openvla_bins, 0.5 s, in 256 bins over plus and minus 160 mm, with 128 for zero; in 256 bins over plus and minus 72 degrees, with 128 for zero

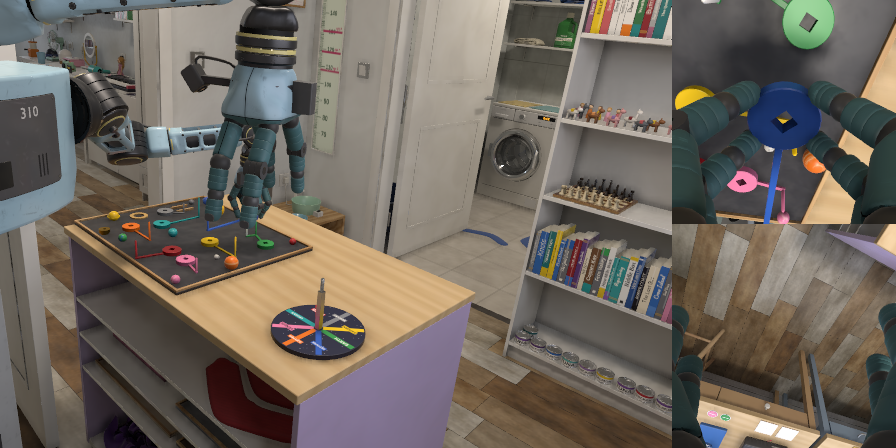R -82 -32 581, -9 93 35, 30 -31 90, 112, tips 19 -66 131, 19 66 131, -19 66 131, -19 -66 131. L -233 -28 1461, -9 93 35, 85 26 -46, 28, tips 19 22 130, 19 -22 130, -19 -23 131, -19 23 130. Base. Camera 1400, 9 -93 -35

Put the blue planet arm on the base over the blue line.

128 128 128 128 128 128 255 128 128 128 128 128 128 128 128 128 128 128 128 179 144 30 130 108 121 29 128 128 128 128 128 128 128 128 128 128 128 128 128 128 128
